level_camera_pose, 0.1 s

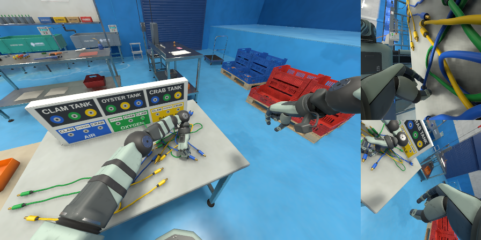R 323 293 302, 19 98 6, -32 0 95, 10, tips 13 23 105, 13 55 105, 5 37 63, -9 34 56. L 39 555 349, 45 86 -25, 44 3 90, 10, tips 13 -23 104, 12 -56 105, 5 -36 62, -9 -34 55. Base. Head 7 41. Camera 1368, 0 66 75, 100 0 0
R581573325519598506468500595010t500500500i500500500m500500500r500500500 L510639337545586475544503590010t500500500i500500500m500500500r500500500 B500500500 E500500

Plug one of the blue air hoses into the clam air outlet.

R581573325519598506468500595011i500501500
